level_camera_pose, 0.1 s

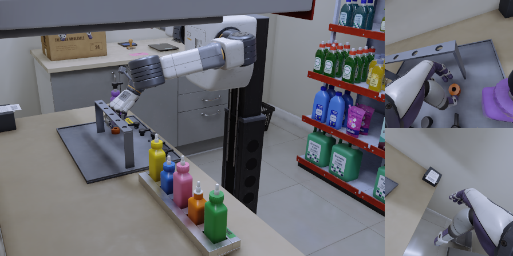R -498 315 1735, 0 100 0, -90 0 -43, 96, tips 15 -12 123, 21 106 124, 4 106 125, -13 107 122, -28 104 102. L -290 587 1428, -21 97 15, 59 0 80, 43, tips 15 -18 124, 24 -76 125, 6 -75 125, -10 -40 66, -21 -39 60. Base. Camera 640, 1 39 92, 100 -1 0
R375579684500600500410500457096t500500500i500500500m500500500r500500500l500500500 L428647607479597515559500580043t500500500i500500500m500500500r500500500l500500500 B500500500

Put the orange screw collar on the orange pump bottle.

L428652607480597516559500580043r500499499l500500499
